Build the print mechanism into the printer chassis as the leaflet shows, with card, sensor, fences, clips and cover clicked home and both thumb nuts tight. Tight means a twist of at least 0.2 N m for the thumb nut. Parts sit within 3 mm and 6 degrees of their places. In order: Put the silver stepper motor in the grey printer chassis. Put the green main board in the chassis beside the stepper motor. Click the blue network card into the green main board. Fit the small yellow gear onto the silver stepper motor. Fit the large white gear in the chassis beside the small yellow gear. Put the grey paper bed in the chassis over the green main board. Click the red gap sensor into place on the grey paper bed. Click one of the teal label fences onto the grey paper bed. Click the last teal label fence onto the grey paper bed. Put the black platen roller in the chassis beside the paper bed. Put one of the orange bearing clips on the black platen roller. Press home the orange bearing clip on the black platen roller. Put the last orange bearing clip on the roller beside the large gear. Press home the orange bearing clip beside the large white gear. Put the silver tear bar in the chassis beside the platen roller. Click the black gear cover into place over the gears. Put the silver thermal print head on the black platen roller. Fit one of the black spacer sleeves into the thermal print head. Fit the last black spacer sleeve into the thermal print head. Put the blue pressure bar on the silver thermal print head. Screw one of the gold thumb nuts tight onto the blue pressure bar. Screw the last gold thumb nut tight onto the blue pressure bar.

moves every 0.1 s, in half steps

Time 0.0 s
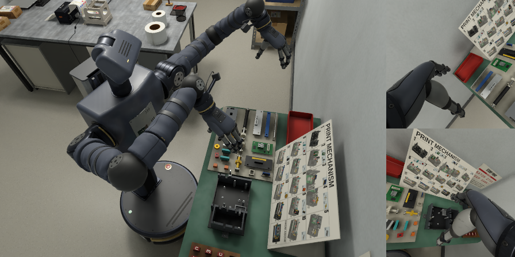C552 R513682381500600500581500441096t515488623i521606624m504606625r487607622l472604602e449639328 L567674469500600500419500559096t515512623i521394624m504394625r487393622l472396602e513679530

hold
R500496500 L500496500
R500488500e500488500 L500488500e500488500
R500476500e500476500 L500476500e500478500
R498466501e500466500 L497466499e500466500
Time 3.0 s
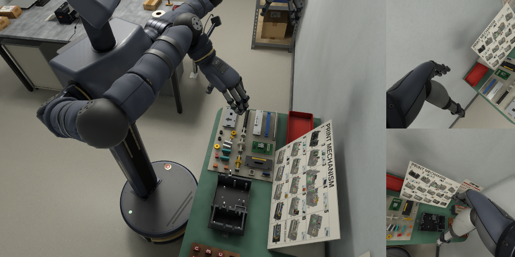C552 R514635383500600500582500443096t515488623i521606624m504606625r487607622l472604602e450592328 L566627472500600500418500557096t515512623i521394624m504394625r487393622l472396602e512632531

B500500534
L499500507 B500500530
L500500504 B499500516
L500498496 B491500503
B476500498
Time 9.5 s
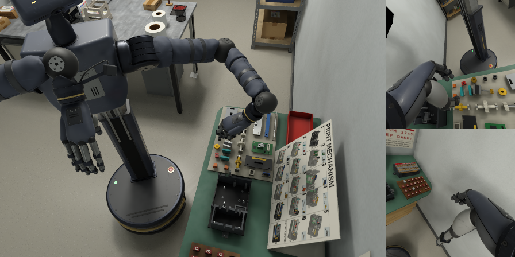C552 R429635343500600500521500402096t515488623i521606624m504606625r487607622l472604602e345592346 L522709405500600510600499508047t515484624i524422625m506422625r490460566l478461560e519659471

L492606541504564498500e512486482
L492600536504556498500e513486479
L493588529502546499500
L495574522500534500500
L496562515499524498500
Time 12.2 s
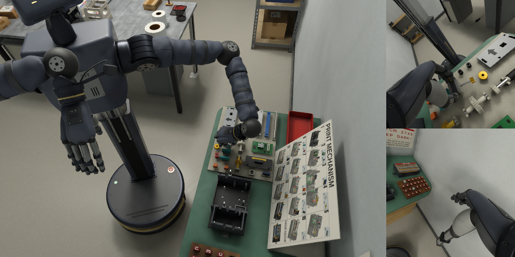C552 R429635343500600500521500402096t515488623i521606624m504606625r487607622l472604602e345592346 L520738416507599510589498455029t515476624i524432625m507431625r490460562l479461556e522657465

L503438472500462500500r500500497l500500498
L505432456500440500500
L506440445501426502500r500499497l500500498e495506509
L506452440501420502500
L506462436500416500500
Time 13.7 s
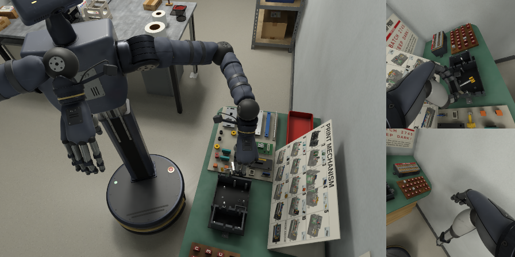C552 R429635343500600500521500402096t515488623i521606624m504606625r487607622l472604602e345591346 L524713371487599502496497600029t516476624i524432625m506432625r490458556l478458551e517664471

L503506439499418498500e489558452
L503510437499418498500e493554435
L503516437500416496500e490560419
L504524437500416496500
L503532437499418498500
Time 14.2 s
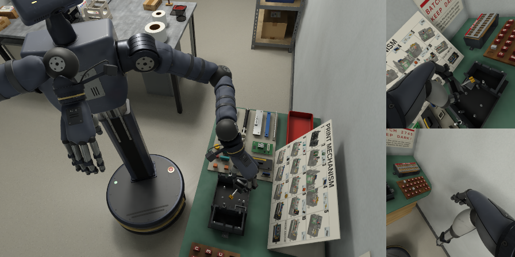C552 R429635343500600500521500402096t515488623i521606624m504606625r487607622l472604602e345592346 L526716354489599493427497568029t516476624i524432625m506432625r490458556l478458551e514681452

L500542447499432498500
L498550461501450497500
L497548479501472497500
L499536492501488497500
L499520498
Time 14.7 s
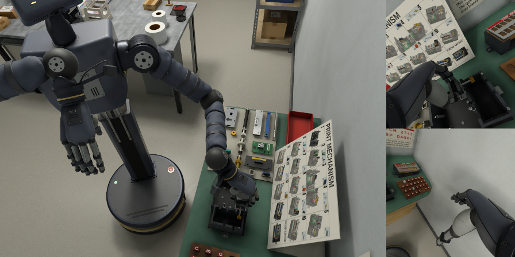C552 R429635343500600500521500402096t515488623i521606624m504606625r487607622l472604602e345592346 L526728343494599489404497527029t516476624i524432625m506432625r490458556l478458551e504693436

hold
hold
hold
hold
L501498502498500501500
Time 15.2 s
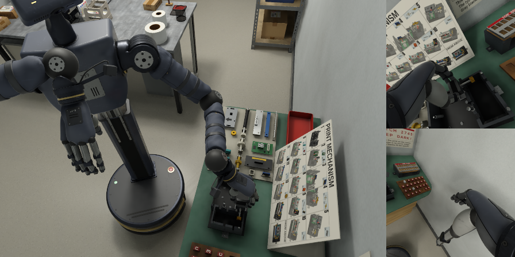C552 R429635343500600500521500402096t515488623i521606624m504606625r487607622l472604602e345592346 L526730343495599489404498526029t516476624i524432625m506432625r490458556l478458551e504693436

L502500504495502502500
L502504505488504503500
L502508504
L501508502496500502500
L498510501
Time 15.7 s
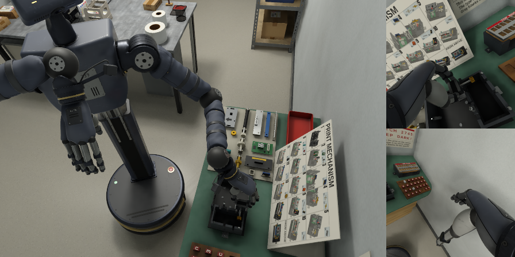C552 R429635344500600500521500402096t515488623i521606624m504606625r487607622l472604602e345592346 L527732344493598483404498528029t516476624i524432625m506432625r490458556l478458551e504694439

L498510501
L498510501
L500510500
L500510500
L498510501
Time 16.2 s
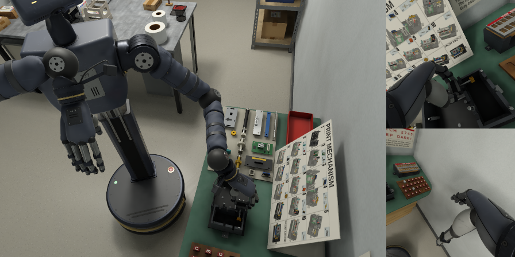C552 R429635343500600500521500402096t515488623i521606624m504606625r487607622l472604602e345592346 L526735344493598483404497528029t516476624i524432625m506432625r490458556l478458551e503695440

L498510501
L500510500t502473491m500512496r500499500
L500508500
L498510501
L498510501
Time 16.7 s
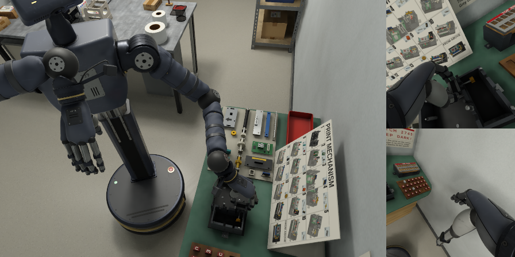C552 R429635343500600500521500402096t515488623i521606624m504606625r487607622l472604602e345592346 L526738344492598483404497528029t516476624i524432625m507431625r490457556l478458551e502696440

L500510500
L500508500
L500510500
L500510500
L498510501
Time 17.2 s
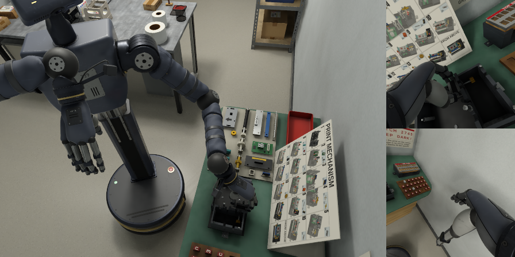C552 R429635343500600500521500402096t515488623i521606624m504606625r487607622l472604602e345592346 L526741343493598483404497528029t516476624i524432625m507431625r490457556l478458551e501696440

L498510501
L498508501
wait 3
Lt501486496i499507498m499507498
L500502500t499500500i500501500m500501500
Lt500501500i500499500m500499500
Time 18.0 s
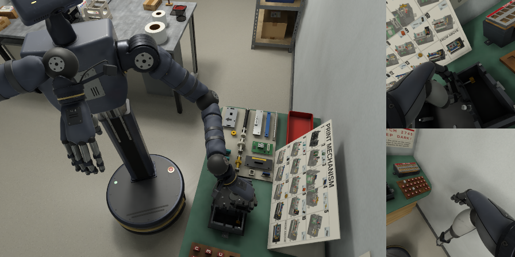C552 R429635343500600500521500402096t515488623i521606624m504606625r487607622l472604602e345592346 L526742343493598483404498528031t515477624i524431625m507431625r490457556l478458551e500697440

Lt500502500i500497500m500497500
L501496502t500503500i500496500m500496500
L500488500t500505500i500494500m500494500r500501502l500501501
L500478500t500504500i500496500m500496500r500500504l501503503e511490500
L500470500r500501504l501502505
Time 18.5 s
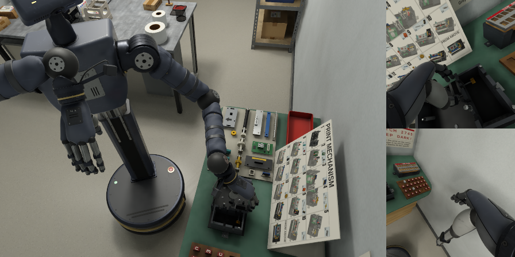C552 R429635343500600500521500402096t515488623i521606624m504606625r487607622l472604602e345592346 L526739344493598483404498528043t515482624i524425625m507424625r490458559l478460553e501696440

L500462500r500503504
L500458500r500502504l500500502
L500472500r500502504l500499503
Lr500500502
L500498500r500500502l500500503
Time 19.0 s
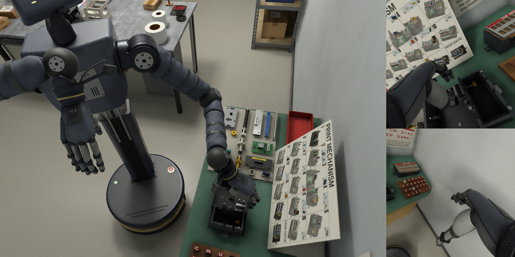C552 R429635343500600500521500402096t515488623i521606624m504606625r487607622l472604602e345592346 L526733344493598483404497528043t515483624i524425625m507424625r490460564l478460558e503694440

Lr500500502
hold
Lt500503501i499495501m499504498
Lt499512502i496485502m498519487
Lt499522501i495478501m498527471
Lt500525498i495476497m500526456r500499500
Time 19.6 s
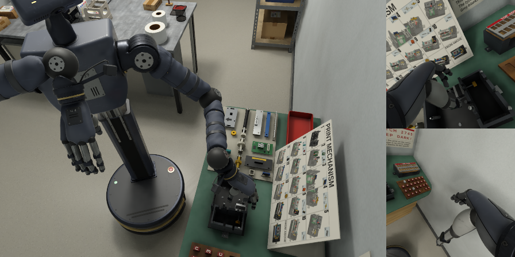C552 R429635343500600500521500402096t515488623i521606624m504606625r487607622l472604602e345592346 L526733344493598483404497528053t515494626i521410627m505443612r490460566l478461559e503694440

Li494485496m501512466
Lt501509498i498493498m501505483
Lt500504499i497495498m501501492
hold
hold
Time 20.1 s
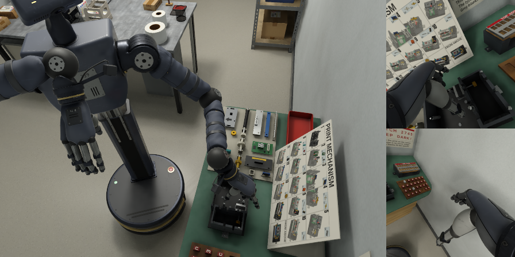C552 R429635343500600500521500402096t515488623i521606624m504606625r487607622l472604602e345591346 L526733344493598483404497528072t515512623i516395624m506456575r490460566l478461559e503694440

L504492509t500496501i499509501
L510486522502500499500t500488502i500517502
L516484537504500498500t500488501i500516501
L520488550504500498500t500487500i500513500
L527492565504500498500t500490500i500512500
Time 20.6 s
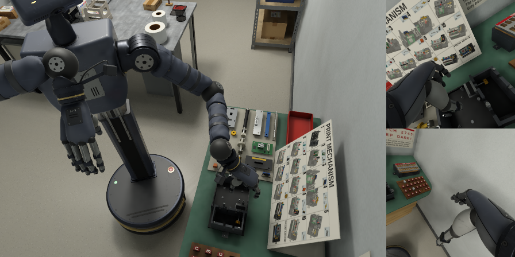C552 R429635343500600500521500402096t515488623i521606624m504606625r487607622l472604602e345592346 L530730353494599485404498528047t515497624i515414625m506457574r490460566l478461559e506691446

L533494573505500498500t500488500i500513500
L535496578505500498500t500487500i500512500e518462569
L536498580505500498500t500489500i500505500
L536500580505498498500t500490500i500503500
L534504581507498497500t500497499i501507499l501500500
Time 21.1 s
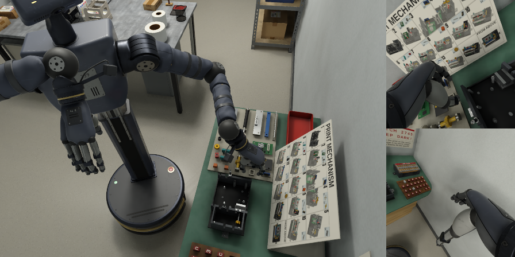C552 R429635343500600500521500402096t515488623i521606624m504606625r487607622l472604602e345592346 L540729375496599490404499527024t515481625i515426625m506457574r490460566l478461559e509682466

L534506581507500497500t500500499i500502500
L537508582505500498500t500497500i500503500
L537510582505500498500t501486498i501511498m500500498r500500498l500500499
L534512581505500498500t500498500i500501500m500500501r500501500l500501500e478480554
L534516581507498497500i500496500m500500501r500500501l500500501e478480549
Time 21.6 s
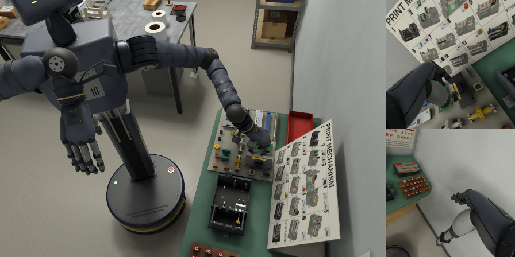C552 R429635343500600500521500402096t515488623i521606624m504606625r487607622l472604602e345592346 L550732397498600495404500527014t516474623i516434625m506457574r490460565l479461559e503677482

L534520577507498497500t499506501i499492501r500500501
L531526569
L526530558504500498500
L518538540504500498500
L510540522
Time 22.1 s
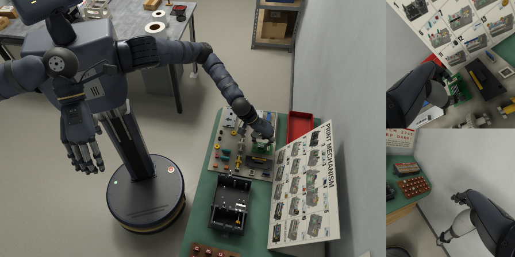C552 R429635344500600500521500402096t515488623i521606624m504606625r487607622l472604602e345591346 L557739412500600499404500527021t515479624i515428625m506457574r490460566l479461560e498675491

L503536507
L500528500
L498516501e503502497
hold
hold
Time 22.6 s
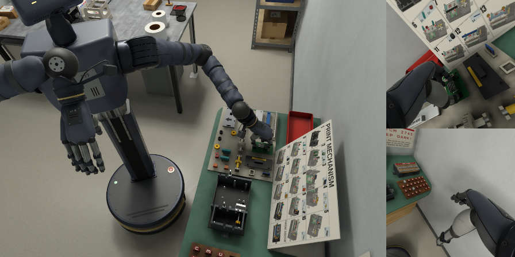C552 R429635343500600500521500402096t515488623i521606624m504606625r487607622l472604602e345592346 L557746414500600500404500526021t515479624i515428625m506457574r490460566l479461560e497677490

hold
L502498499502498499500t500494500i500504500
L504496498
L504498498i500504500
Lt500496500i500504500
Lt500496500i500504500
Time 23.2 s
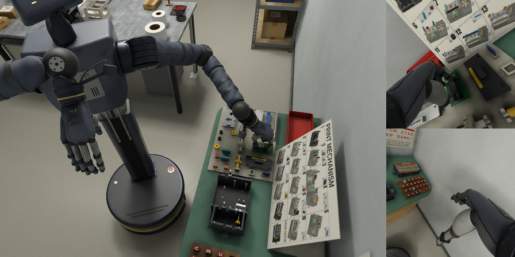C552 R429635343500600500521500402096t515488623i521606624m504606625r487607622l472604602e345592346 L558745413500600500403500526014t515473624i515432625m506457574r490460566l479461560e497677490

Li500504500
Lt500496500i500504500
L500498500t500497499i500504499
L500492500t501490497i501510497m500500497r500500498l500500498
L499482498t502483494i503516494r500500497
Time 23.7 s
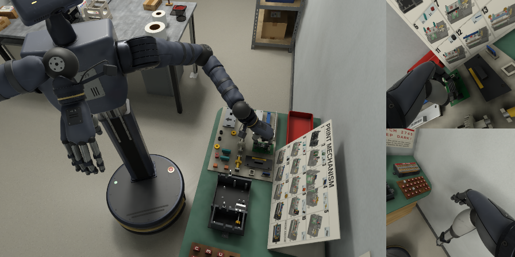C552 R429635343500600500521500402096t515488623i521606624m504606625r487607622l472604602e345592346 L558744413500600500403500526009t515470624i515436625m506457573r490460565l478461559e497676490

L496468495t502482494i503517494m500500497l501500497
L491456491i503517494m500500497r500500497
L482444480m500500497r500500497l501499497
L474434466m500500497
L465428452m500500497r500500497l500500498e526484484
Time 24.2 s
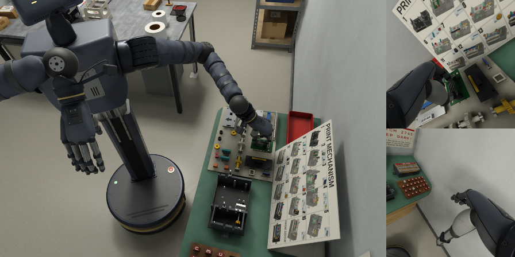C552 R429635343500600500521500402096t515488623i521606624m504606625r487607622l472604602e345592346 L553730408500600500403500526008t515469624i516436625m507456568r490460561l479460555e499674490

L459426442m500500497l500500498e536482473
L454428435m500500497r500499497l500500498
L450434433
L447440430m500500497r500499498l500499498
L444448424e555472432
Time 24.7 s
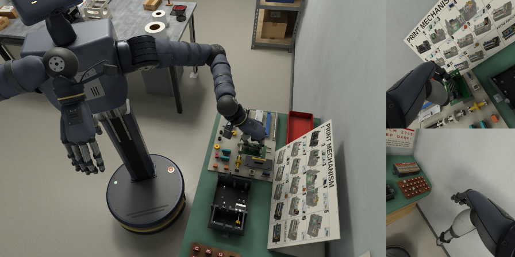C552 R429635343500600500521500402096t515488623i521606624m504606625r487607622l472604602e345592346 L540712389501600500403500525008t515469624i516436625m507456564r490459558l478459552e510670479

L442458421e561458420
L441470421501502502500t502483495m500499499r499499499l500499499
L447490430
L456506441
L461518447498500501500m500499500r500498499e499536439
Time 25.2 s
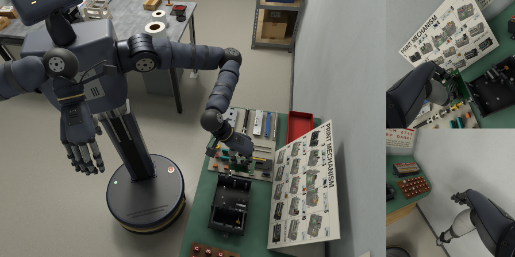C552 R429635343500600500521500402096t515488623i521606624m504606625r487607622l472604602e345591346 L527707372500600501403500526008t515469624i516436625m507455563r490458556l478458551e523660457

L462544449e477578444
L463572451
L472588462
L483590477
L491582491
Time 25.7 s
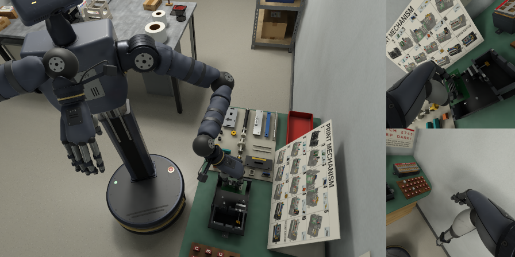C552 R429635343500600500521500402096t515488623i521606624m504606625r487607622l472604602e345592346 L519726361500600501403500526009t515469624i516436625m507455563r490457556l478458551e516679446

L496568500e475534507
L499552503
L500536500
L500518500
hold
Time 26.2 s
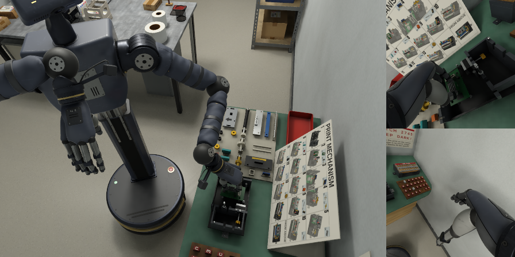C552 R429635343500600500521500402096t515488623i521606624m504606625r487607622l472604602e345591346 L519739360500600500404500526009t515469624i516436625m507455563r490457556l478458551e511685446

hold
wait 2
L500500500
L500502500499498498500
L498502501500494496500
L496504502
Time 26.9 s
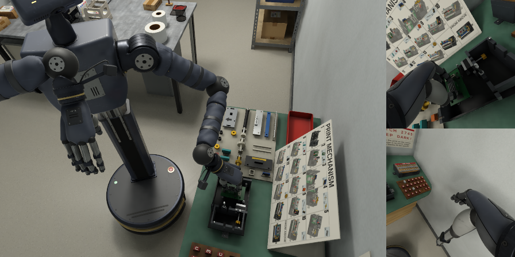C552 R429635343500600500521500402096t515488623i521606624m504606625r487607622l472604602e345591346 L519739361502600500403502524009t515469624i516436625m507455563r490457556l478458551e511686446

L498508501
L501510502
L500510500
L500512500t503483495
L500512500
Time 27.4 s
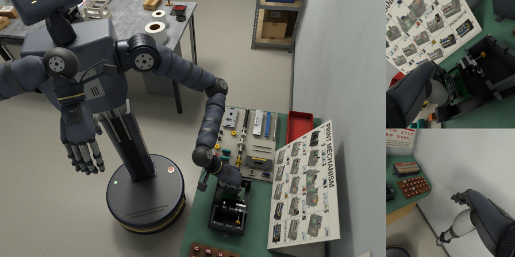C552 R429635343500600500521500402096t515488623i521606624m504606625r487607622l472604602e345591346 L518742361502600500403502524009t515469624i516436625m507455563r490457556l478458551e510687446

L498510501
L498510501
L498510501
L500512500
L500512500
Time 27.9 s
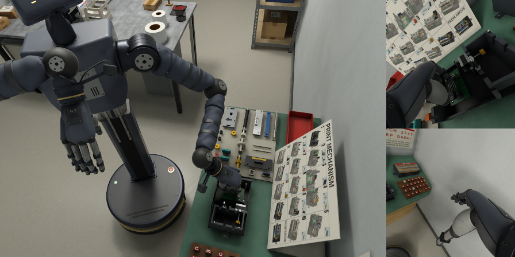C552 R429635343500600500521500402096t515488623i521606624m504606625r487607622l472604602e345591346 L518745361502600500403502524009t516470624i516436625m507455563r490457556l478458551e509688446

L500510500
L500508500
hold
hold
hold
L500502500500498500500t502485496i501515496
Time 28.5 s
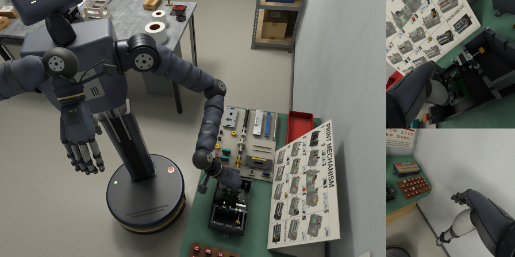C552 R429635343500600500521500402096t515488623i521606624m504606625r487607622l472604602e345591346 L518747361502600500403502524009t516469624i516436625m507455563r490457556l478458551e508688446

Lt501494498i500506498
Lt500501500i500499500
Lt501502500i501498500
L500496500t501503500i501497500
L500488500t500503500i500497500
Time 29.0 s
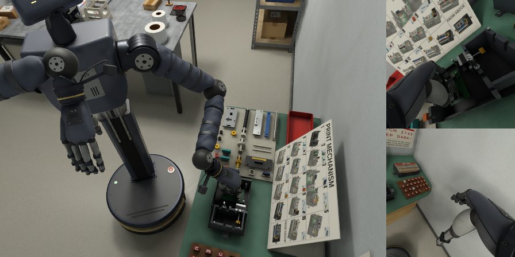C552 R429635343500600500521500402096t515488623i521606624m504606625r487607622l472604602e345591346 L518746361502600500403502523013t516472624i517433625m507455563r490457556l478458551e508689446

L500476500
L500468500t499503500m500501505r500501502l500500502
L500458500i499499500m500501506r500502506l501502505
L500454500t499502500i499499500m500500506r500502504l500502503e517480499
L500470500m500500506r500502506l501502505
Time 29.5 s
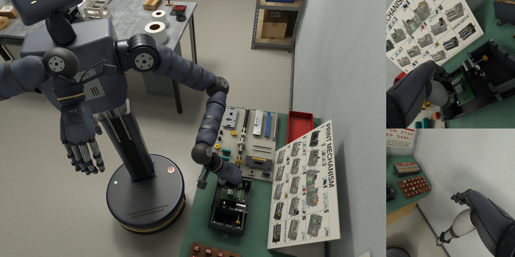C552 R429635343500600500521500402096t515488623i521606624m504606625r487607622l472604602e345591346 L518737361502600500403502523017t515476624i516431625m507456568r490459560l478460555e511685446

L500490500i500499500m500501505r500501505l500500503
Li500499500r500501505
Lt500501500r500500502l500500502
L500496500t500497500i500503500m500500501r500500501l501501502
L508484503500492500500t500496500
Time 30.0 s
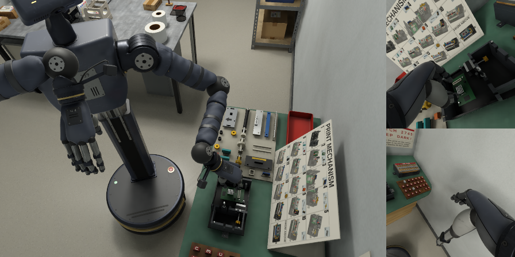C552 R429635343500600500521500402096t515488623i521606624m504606625r487607622l472604602e345591346 L518736361502600500403502523017t515476624i515430625m507457573r490460565l478460559e512685446

L520470511500478500500i500504500
L541468519500454500500t500497500i500504500
L561474528501432502500t500497500i500504500
L571486532499418503500t500498500i500502500
L576496534500412500500t501492498i501508498m500500498r500500498l500500498e486516460
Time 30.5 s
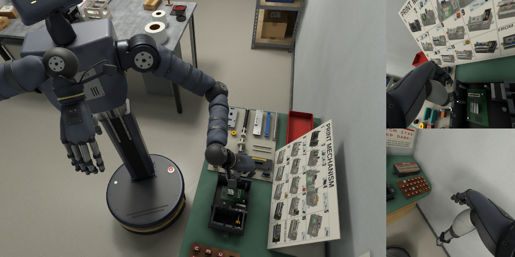C552 R429635343500600500521500402096t515488623i521606624m504606625r487607622l472604602e345591346 L531729367501600500403501475009t515471624i516436625m507457574r490460566l479461559e510687441

L575506536500412500500t500499500i500502500m500500501r500500501l500500501e517478460
L575512536500414500500t500493498i500508498m500500499r500500499l500500499e542442461
L580522537500414500500t499501500i499499500m500500501r500500501l500500501e532450459
L575532536500416500500t499503501i499497501e508480455
L556546527500434500500e491502456
